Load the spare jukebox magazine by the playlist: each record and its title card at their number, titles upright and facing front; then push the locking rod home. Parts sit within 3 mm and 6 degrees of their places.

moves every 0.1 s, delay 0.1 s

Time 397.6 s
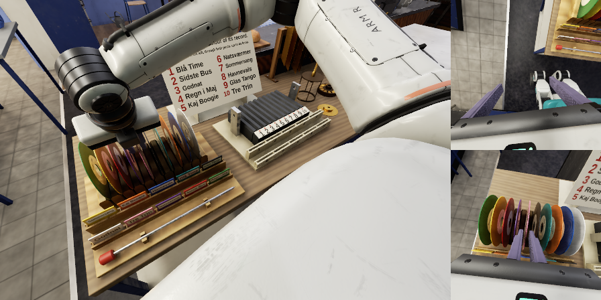C548 R439594331475588540585500553016e521514335 L411568222500600500567500574128e385525157 E459549

hold
R500501500
R500500500500500500484
hold
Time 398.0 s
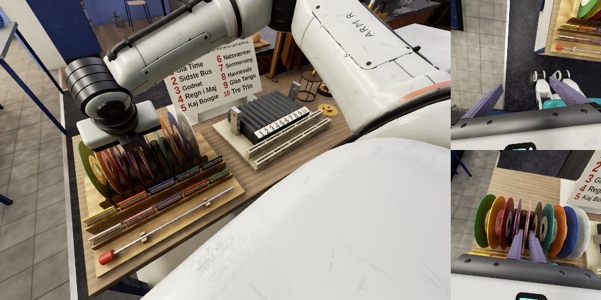C548 R438597332475588540585500553016e520515335 L411568222500600500567500574128e385525157 E459549

hold
hold
hold
hold
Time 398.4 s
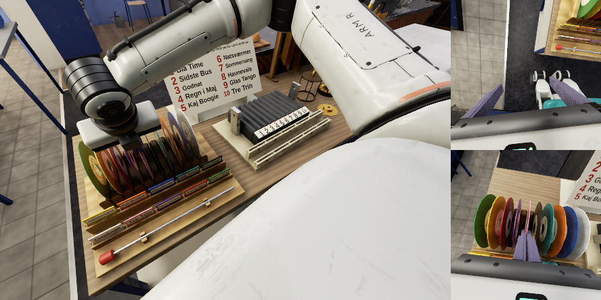C548 R438597332475588540585500553001e520515335 L411568222500600500567500574128e385525157 E459549

R500498500
R500490500
R501480499
R504471494e506483495
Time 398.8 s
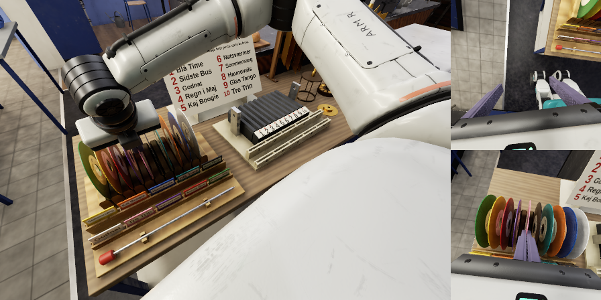C548 R438595332475588540585500553001e521515335 L411568222500600500567500574128e385525157 E459549

R506464489
R511460481
R516458474
R518458472
